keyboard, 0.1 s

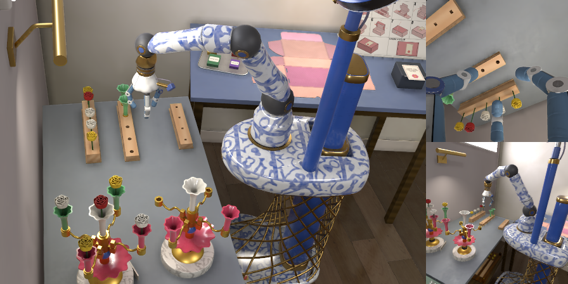R -115 1240 1496, -1 100 -1, -74 -1 -68, 61, tips 0 -38 146, 33 19 147, -33 19 147. Base. Camera 1489, 7 68 73, 100 -10 0

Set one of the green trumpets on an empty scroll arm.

> a9 f7 w21
